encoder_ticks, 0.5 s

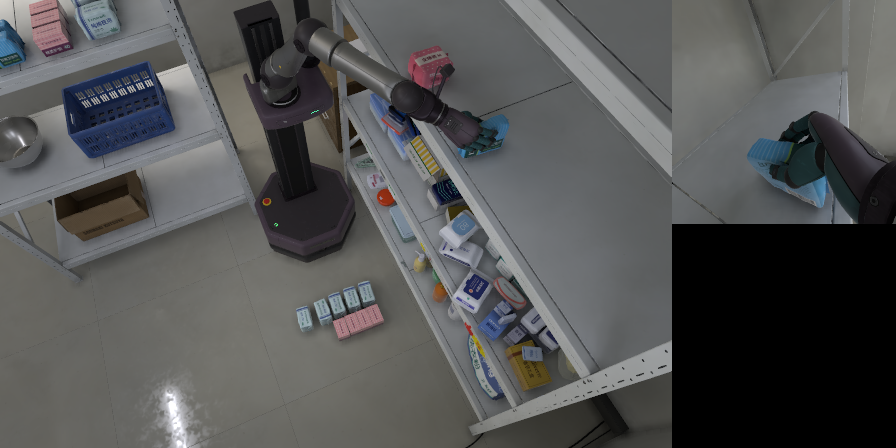R joints -21 39 2 49 42 37 14, 703 399 1405, 0 81 -58, 99 7 10, 28, tips 16 23 125, 21 65 126, 4 66 126, -13 62 123, -28 62 110. Torso joints 802. Camera 1296 -212 2365, -46 13 -88, 38 92 -6
1807,2493,2067,2601,2527,2467,2202,28,16,23,125,21,65,126,4,66,126,-13,62,123,-28,62,110,802

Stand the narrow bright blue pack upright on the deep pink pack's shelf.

1815,2496,2079,2619,2536,2450,2180,13,15,28,124,21,64,126,4,63,125,-13,59,122,-27,62,109,802
